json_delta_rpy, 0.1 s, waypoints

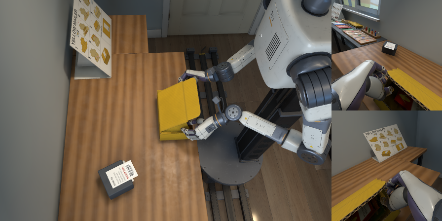R 376 -107 108, 62 43 -66, 57 -82 0, 16, tips 15 30 125, 21 64 129, 4 56 124, -12 57 121, -29 56 110. L 375 98 111, 62 -42 -67, -56 -83 0, 17, tips 15 -29 125, 23 -67 128, 4 -56 124, -12 -58 121, -29 -56 110. Camera 568 620 1256, -8 -47 -88, -100 8 5

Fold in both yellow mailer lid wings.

{"right": {"position": {"x": 0.4, "y": 1.3, "z": -0.6}, "rotation": {"roll": 0.1, "pitch": 0.0, "yaw": 0.1}, "grip": 0.77, "thumb": {"thumb_x": 0.0, "thumb_y": -32.0, "thumb_z": 0.0}, "index": {"index_x": -1.0, "index_y": 40.0, "index_z": -8.0}, "middle": {"middle_x": 0.0, "middle_y": 36.0, "middle_z": 1.0}, "ring": {"ring_x": 0.0, "ring_y": 30.0, "ring_z": 1.0}, "little": {"little_x": 0.0, "little_y": 34.0, "little_z": -1.0}}, "left": {"position": {"x": 0.5, "y": -0.4, "z": -1.2}, "rotation": {"roll": 0.1, "pitch": -0.2, "yaw": 0.0}, "grip": 0.65, "thumb": {"thumb_x": 0.3, "thumb_y": 20.7, "thumb_z": -0.1}, "index": {"index_x": -1.0, "index_y": -27.0, "index_z": -5.0}, "middle": {"middle_x": 0.0, "middle_y": -28.0, "middle_z": 1.0}, "ring": {"ring_x": 0.0, "ring_y": -22.3, "ring_z": 1.0}, "little": {"little_x": 0.0, "little_y": -27.0, "little_z": 0.0}}}
